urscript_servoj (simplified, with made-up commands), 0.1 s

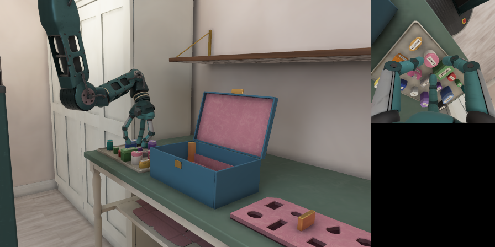R joints -24 5 104 -38 -113 -105, 360 71 93, -18 3 -98, -36 93 10, 46, tips 0 -31 152, 27 16 152, -27 16 153. Torso joints 719. Base. Camera -109 -907 349, 57 80 -17, 82 -58 2
servoj([-0.4109, 0.0829, 1.8124, -0.6557, -1.9743, -1.8359])
rq_move(176)
set_thumb([0.000, -0.031, 0.152])
set_index([0.027, 0.016, 0.152])
set_middle([-0.027, 0.016, 0.153])
set_torso([0.719])
set_base([0.000, 0.000, 0.0000])

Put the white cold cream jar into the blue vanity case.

servoj([-0.4123, 0.1049, 1.7356, -0.6432, -1.9801, -1.7909])
set_index([0.028, 0.015, 0.152])
set_middle([-0.027, 0.015, 0.152])
set_base([0.000, 0.000, -0.0003])
